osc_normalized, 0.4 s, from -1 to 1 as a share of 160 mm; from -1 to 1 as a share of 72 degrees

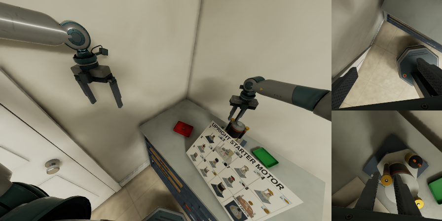R 724 -312 1067, 0 0 -100, -11 -99 0, 32. L 469 371 1290, 0 0 -100, 0 -100 0, 128. Base. Camera 138 19 1608, 72 16 -68, 21 -98 0

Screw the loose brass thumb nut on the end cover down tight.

[-0.001, 0.001, -0.001, 0.001, 0.001, -0.288, 1.00, 0.000, 0.000, 0.000, 0.000, 0.000, 0.000, -1.00, 0.000, 0.000, 0.000]
